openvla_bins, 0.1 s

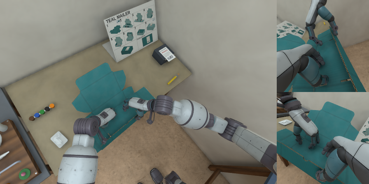R -40 129 916, -27 56 78, -76 -62 18, 67, tips 22 16 153, 30 103 154, 6 104 155. L -182 175 918, -16 41 90, -56 71 -42, 41, tips 22 -28 153, 30 -89 155, 6 -89 154. Base. Camera 950, 16 -40 -90

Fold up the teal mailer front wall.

128 132 130 116 126 123 145 128 128 128 128 128 128 128 128 128 128 128 128 128 128 128 92 128 128 128 128 128 128 128 128 128 128 128 128
